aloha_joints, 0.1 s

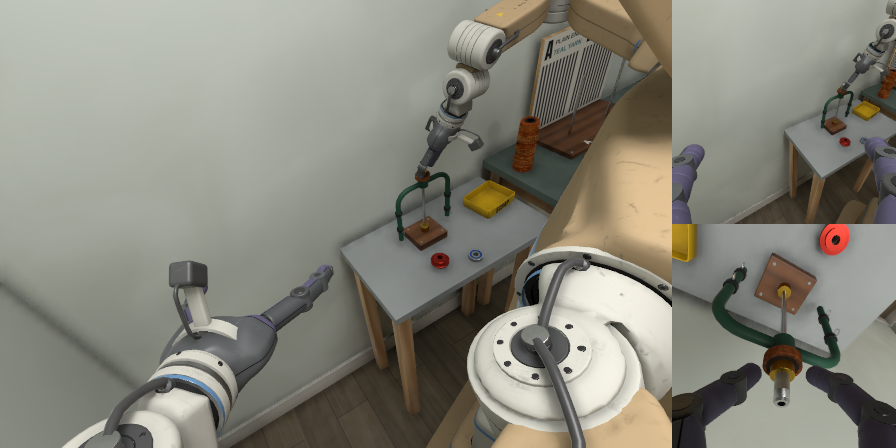R joints 107 34 -107 114 -71 -12 74, 445 -220 246, 37 4 -93, -9 100 0, 36, tips 0 -27 146, 0 26 147. L joints 69 123 -56 136 -17 37 -172, 309 331 479, 60 -69 -40, -75 -66 1, 126, tips 0 75 146, 0 -74 147. Torso joints 515. Base. Camera 29 421 779, 59 -46 -66, -73 -66 -19
[1.212, 2.147, -0.982, 2.376, -0.305, 0.641, -3.006, 1.00, 0.000, 0.075, 0.146, 0.000, -0.074, 0.147, 1.876, 0.585, -1.876, 1.995, -1.236, -0.214, 1.300, 0.28, 0.000, -0.027, 0.146, 0.000, 0.026, 0.147, 0.515, 0.000, 0.000, 0.000]

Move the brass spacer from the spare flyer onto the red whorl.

[1.213, 2.148, -0.982, 2.377, -0.304, 0.642, -3.005, 1.00, 0.000, 0.075, 0.146, 0.000, -0.074, 0.147, 1.854, 0.574, -1.882, 1.943, -1.217, -0.224, 1.262, 0.28, 0.000, -0.027, 0.146, 0.000, 0.026, 0.147, 0.515, 0.000, 0.000, 0.000]
